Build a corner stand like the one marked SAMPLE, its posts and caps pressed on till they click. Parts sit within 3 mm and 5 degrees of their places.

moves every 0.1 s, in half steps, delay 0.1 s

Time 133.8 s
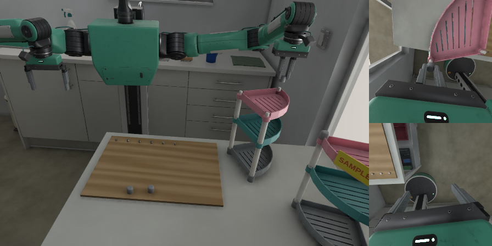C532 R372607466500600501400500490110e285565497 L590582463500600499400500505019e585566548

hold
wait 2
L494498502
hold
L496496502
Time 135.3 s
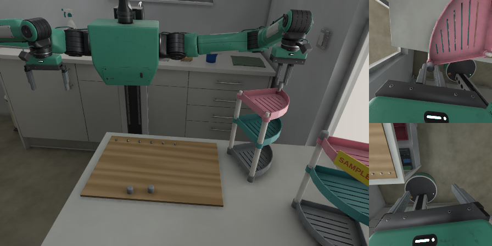C532 R372607466500600501400500490110e285565497 L590589463500600498400500505019e586569550

L498500502
hold
hold
L498508502
L498520502
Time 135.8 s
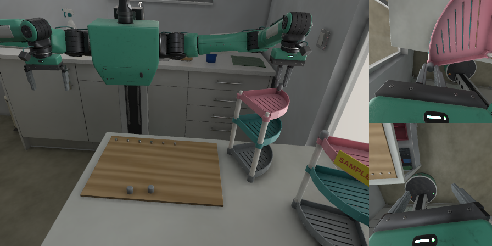C532 R372607466500600501400500490110e285565497 L590590463500600498400500505019e586570551

L498524504
L498530502
L500532502
L502528500
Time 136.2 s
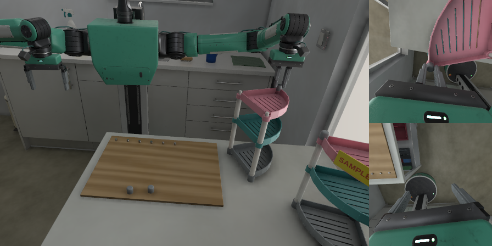C532 R371607467501600500400501490110e285565497 L589591463501600497400501505019e586570551

L502516500
L502504502
L500492502
L498484502
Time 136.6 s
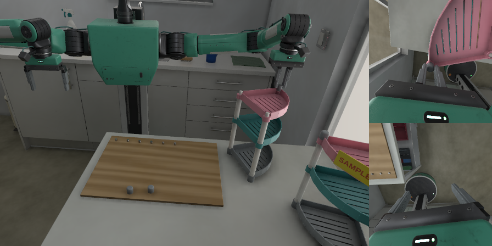C532 R372607466500600501400500490110e285565497 L589591463500600498400500505019e586570550

L498482504
hold
hold
hold
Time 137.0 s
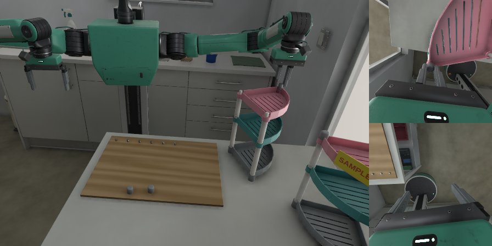C532 R372607466500600501400500490110e285565497 L590590463500600498400500505019e586570550

hold
L500500506
L503504510
L505506510
L503504508500500500523
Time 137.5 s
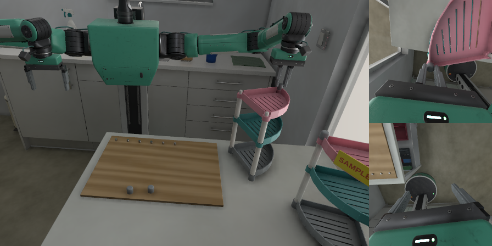C532 R372607466500600501400500490110e285565497 L590591464500600498400500505019e586571552

L500502504
hold
hold
hold
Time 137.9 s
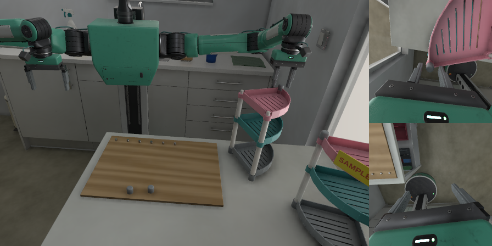C532 R372607466500600501400500490110e285565497 L591592464500600498400500505042e586571552

hold
L496474502
L490452499
L467444484e490468469
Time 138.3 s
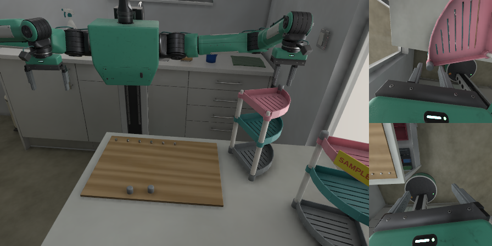C532 R372607466500600501400500490110e285565497 L590587464500600498400500505042e586569550

L440448470e485462459
L421466459e481462451
L411488454
L407502452
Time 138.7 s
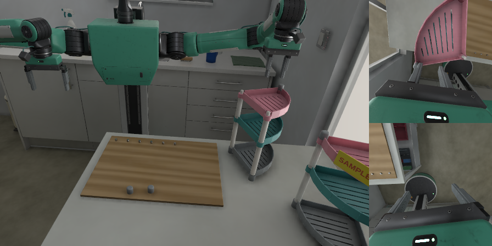C532 R372607466500600501400500490110e285565497 L577580457500600498400500505042e583563544

L407512452
L409520452
L409524454e474482444
L411526454500500500500
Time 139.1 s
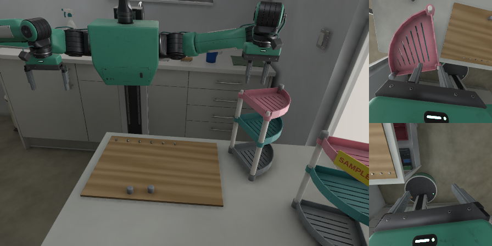C532 R372607466500600501400500490110e285564497 L555584444500600499400500505042e578559530

L411528454
L413532454
L413534454
L415536455e462496442
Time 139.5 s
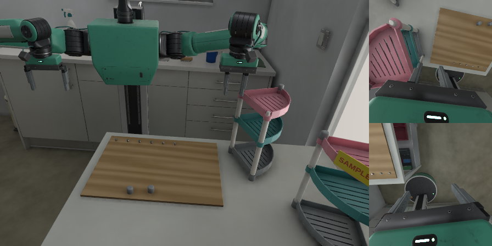C532 R372607466500600501400500490110e285564497 L536591433500600499400501505042e571558517

L413538456e458496441
L413538456e454500439
L415540455e450504437
L417542457e448510437
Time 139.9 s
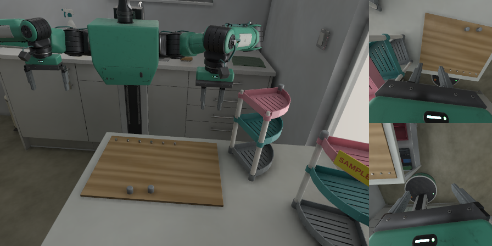C532 R372607466500600501400500490110e285564497 L519599424500600499400501505042e564557507

L417544457e444512438
L419546457e440514438
L419546457e438518442
L419548457e434518444
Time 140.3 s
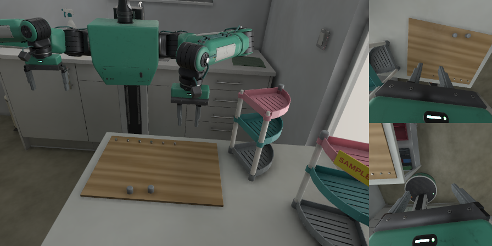C532 R372607466500600501400500490110e285564497 L501609413500600499400500505042e552559494

L421550457
L421552459
L421552459
L423556461
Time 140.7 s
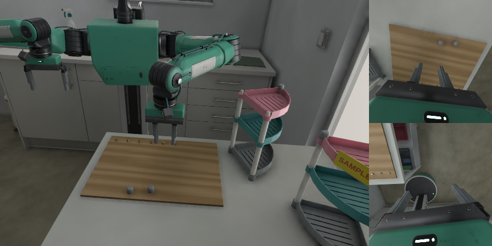C532 R372607466500600501400500490110e285564497 L484621403500600499400500505042e538564482

L425558461e417534457
L429562463e415538461
L432566464e416544467
L442572470e422546475
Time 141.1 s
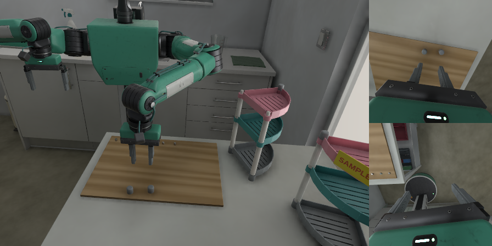C532 R371607466500600501400500490110e285564497 L465636393500600499400500505042e516574471

L454572477
L473562488
L492546497
L502522502
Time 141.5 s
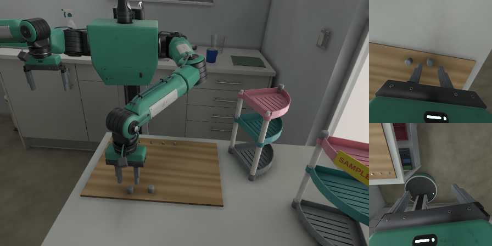C532 R371607466500600501400501490110e285564497 L458650389500600499400500505042e507582469

L502506504
hold
hold
L502498502
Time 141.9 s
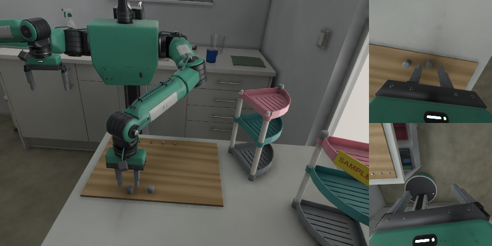C532 R371607466500600501400501490110e285564497 L458651389500600498400500505042e507583469

hold
L504504502
L504516502
L504524504
L502520504
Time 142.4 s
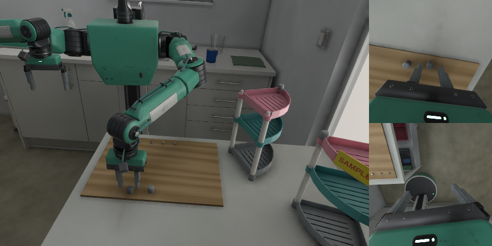C532 R371607466500600501400501490110e285564497 L459654389500600498400500505042e507585469

L502512504
hold
hold
L502498502500500500460
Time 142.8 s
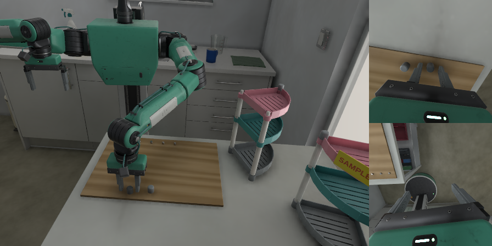C532 R371607466500600501400501490110e285564497 L459656389500600499400500505042e507586469

L502498502500500500460
L502498502500500500470
hold
hold
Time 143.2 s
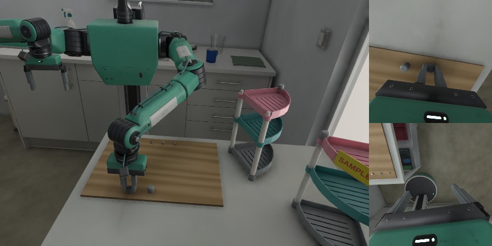C532 R371607466500600501400501490110e285564497 L459656389500600499400501505019e507586469

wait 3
L504498504
L506498504
hold
hold
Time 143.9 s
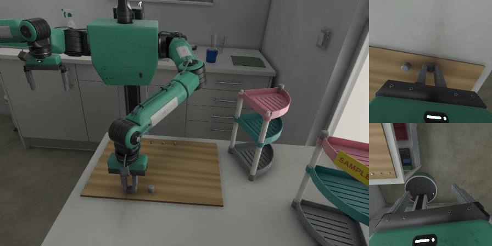C532 R371607466500600501400501490110e285564497 L459656389500600499400500505019e507586469

hold
L500480504
L504460504
L516436505500496500500e510466503
L531424508500492500500e525458508
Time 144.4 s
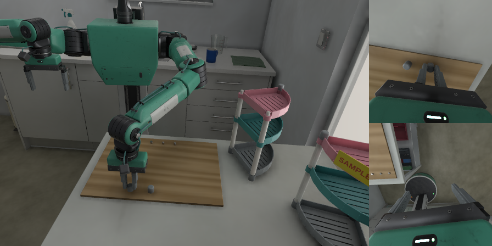C532 R371607466500600501400501490110e285564497 L460651389500600499400501505019e509581469

L551420513500490502500e541454511
L567424518500486500500e553462517
L577426517500484500500e555464520
L579428519502484500500e554466525
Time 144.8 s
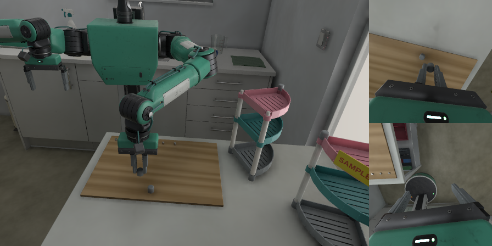C532 R371607466500600501400501490110e285564497 L471634392501600498400500496019e522571473

L581432519502484500500e550468525
L581436519500482500500e550472527
L584436521500482500500e550474529
L586436520500482500500e546474529
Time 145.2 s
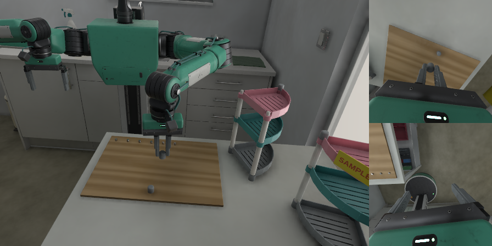C532 R371607466500600501400501490110e285564497 L487621395500600498401500484019e531566478

L588438520500482500500e542476529
L588442520500482500500e538478530
L588442520500482500500
L586442520500482500500
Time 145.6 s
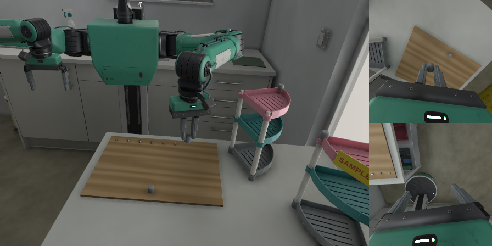C532 R372607466500600501400501490110e285565497 L508607400500600498405500469019e544559488

L588442520500482500500
L590444520502482500500
L590446520500480498500e520480523
L590448520500480498500e518478523
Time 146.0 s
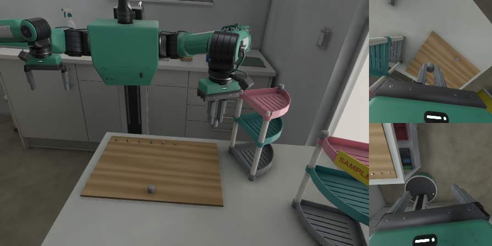C532 R372607466500600501400500490110e285565497 L528594404500600499410499456019e551555495

L590448522500482500500e515482519
L592450522500480500500e511486517
L594454522500480498500e507486514
L590460522500480498500
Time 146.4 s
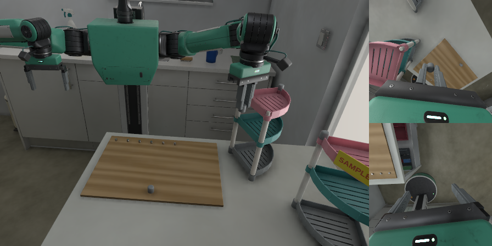C532 R372607466500600501400500490110e285564497 L548584408500600499418499443019e555551500

L581470519500482500500
L567486516500486500500
L543508511500492498500
L516522507500496498500
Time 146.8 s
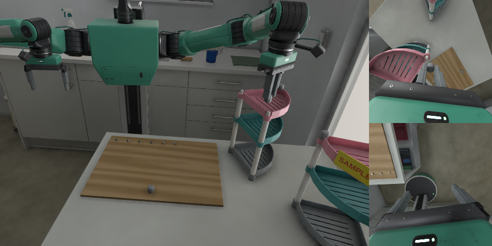C532 R372607466500600501400500490110e285564497 L564579412500600499425499433019e557551502

L502518504
hold
hold
hold
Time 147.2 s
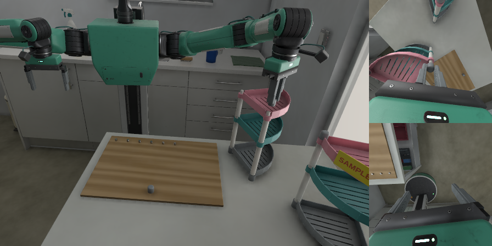C532 R372607466500600501400500490110e285564497 L565582412501600499426500433019e558552503

hold
hold
L496498502
hold
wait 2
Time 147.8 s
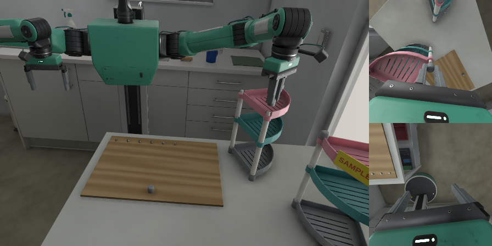C532 R372607466500600501400500490110e285564497 L565582412501600499426500433019e558552503

L498514504
L496528504
L498528504
L498518504
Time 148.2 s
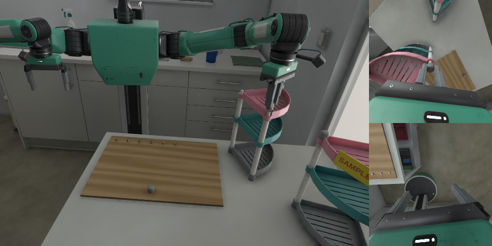C532 R372607466500600501400500490110e285564497 L565586412501600499426500433019e560554503

L498514504
L498512502e498502498
L500508502
hold
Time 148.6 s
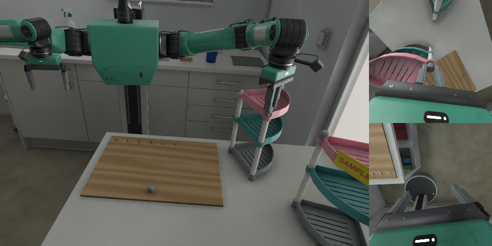C532 R372607466500600501400500490110e285564497 L564589412501600498426500433019e561555504

hold
hold
L500496502
L500486502
L498484504
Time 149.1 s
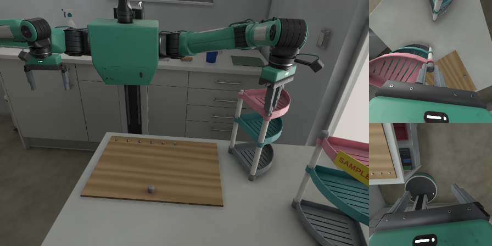C532 R372607466500600501400500490110e285564497 L565588412501600499426500433019e560554504

hold
hold
L500498502
hold
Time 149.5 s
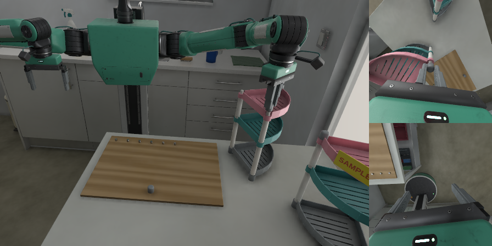C532 R372607466500600501400500490110e285564497 L564587413501600499426500433019e560554504

hold
L500498502
L500504502
L500510502
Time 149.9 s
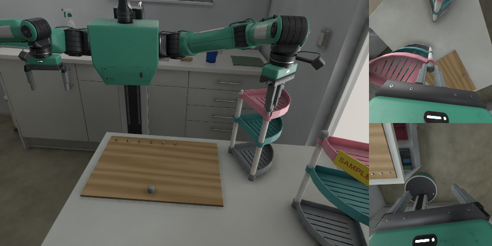C532 R372607466500600501400500490110e285564497 L565587412501600499426500433019e560554504

L500512502
L498510504
L498506504
hold
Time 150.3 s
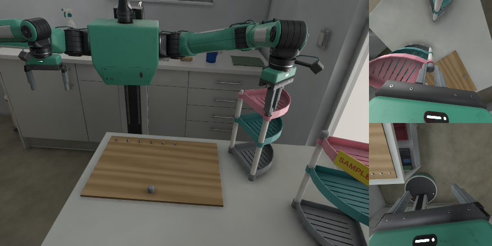C532 R372607466500600501400500490110e285564497 L565590412501600499426500433019e561555504

hold
hold
L500508502
L500520502
L498524504
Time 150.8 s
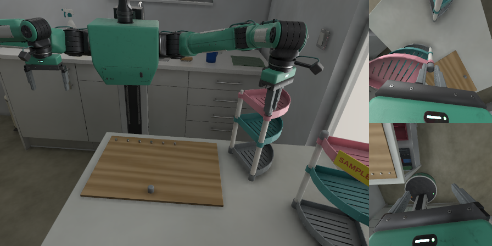C532 R372607466500600501400500490110e285564497 L565591412501600499426500433019e561556504

L500530502
L502532500
L502530500
L502520500
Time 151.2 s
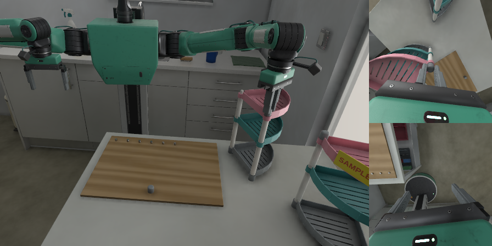C532 R371607467501600500400501490110e285564497 L564591412501600498426499433019e561557504

L504506502
L502496502
L500486502e490486495
L498484504e492488497
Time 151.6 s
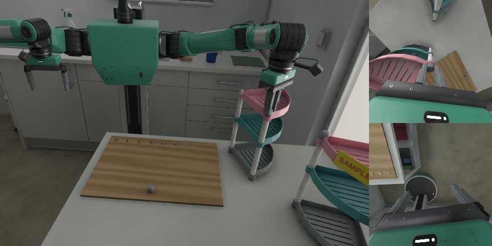C532 R372607466500600501400500490110e285564497 L565591412501600499426500433019e561556504

hold
hold
hold
L502500496
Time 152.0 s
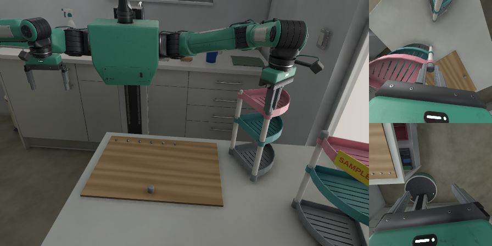C532 R372607466500600501400500490110e285564497 L565590412501600498426499433019e561555504

L503504492
L501506492
L502506494500500500523
hold
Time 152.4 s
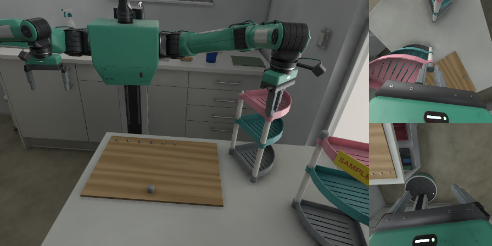C532 R372607466500600501400500490110e285564497 L566591410501600499426500433019e559556502

hold
hold
hold
hold
L496476502
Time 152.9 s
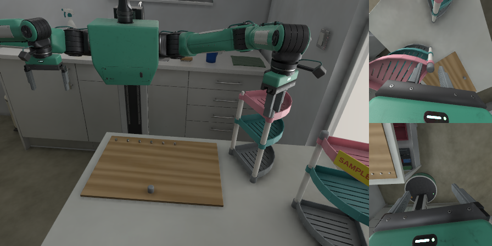C532 R372607466500600501400500490110e285564497 L566591410501600499426500433042e559556502

L488456501498502500500
L462460497500510498500
L437480490500516498500
L417506485500520500500e479500479
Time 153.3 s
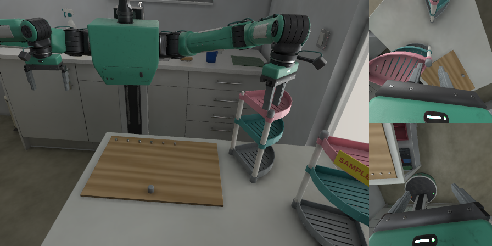C532 R372607466500600501400500490110e285564497 L560585409501600499423500436042e556553500

L407528484500522500500e478502477
L405542484500524500500
L407548484500524502500
L411552486500522502500
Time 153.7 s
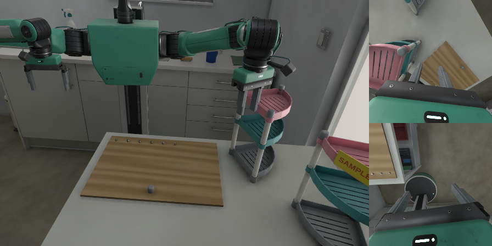C532 R372607466500600501400500490110e285564497 L540592405501600499413500451042e552555496

L411556486500522500500
L415558486500522500500e470520470
L413558484500522502500e464520466
L417560485500520502500e464524468
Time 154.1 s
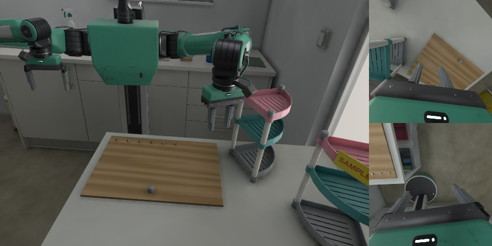C532 R372607466500600501400500490110e285564497 L521604400501600499406500466042e547560489

L419562487498520500500
L419564487498520500500
L419564487500520500500
L421566487500520500500
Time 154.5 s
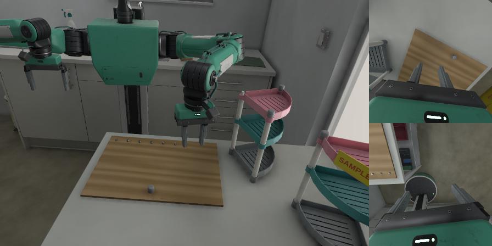C532 R372607466500600501400500490110e285564497 L503619397500600499402500481042e539566482

L423568487500520500500e446532465
L425570487500518500500
L427572487498518500500
L433576490498518502500
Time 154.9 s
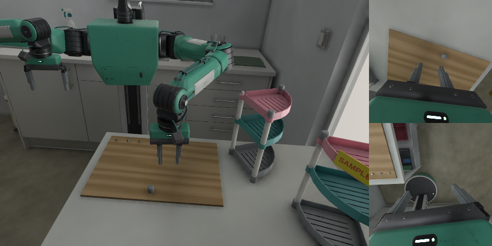C532 R371607466500600501400500490110e285564497 L486634393501600499400501495042e527574475

L443574492500514502500
L466560496500508500500e461534485
L486544501498504500500e479520491
L498522502e490514495
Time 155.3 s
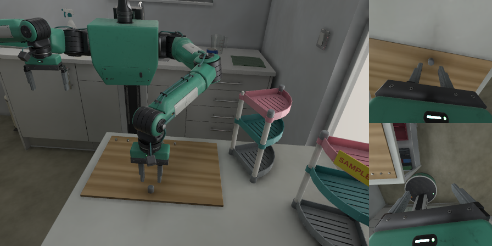C532 R371607466500600501400500490110e285564497 L476648391500600499400500504042e521580472

hold
hold
L502496502
hold
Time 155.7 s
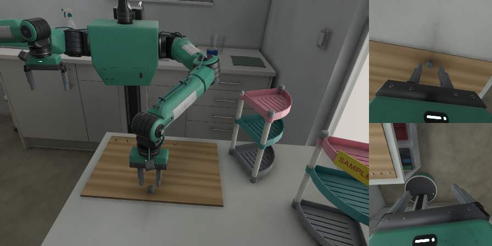C532 R371607466500600501400501490110e285565497 L475651391500600498400500505042e520582472

hold
L504498502
hold
hold
hold
